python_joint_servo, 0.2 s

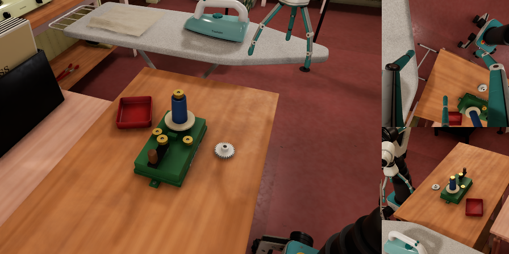R joints 156 86 -126 119 -76 107 124, 368 -374 186, 0 0 -100, 0 100 0, 175, tips 0 -96 200, 83 48 200, -83 48 200. Torso joints 244. Camera 286 424 598, 32 -64 -70, -90 -44 -1
arm.servo_j([2.717, 1.499, -2.195, 2.073, -1.329, 1.876, 2.159])
arm.gripper.move(0.175)
arm.move_thumb(0.000, -0.096, 0.200)
arm.move_index(0.083, 0.048, 0.200)
arm.move_middle(-0.083, 0.048, 0.200)
torso.move(0.244)

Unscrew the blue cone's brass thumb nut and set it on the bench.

arm.servo_j([2.716, 1.499, -2.195, 2.073, -1.328, 1.875, 2.160])
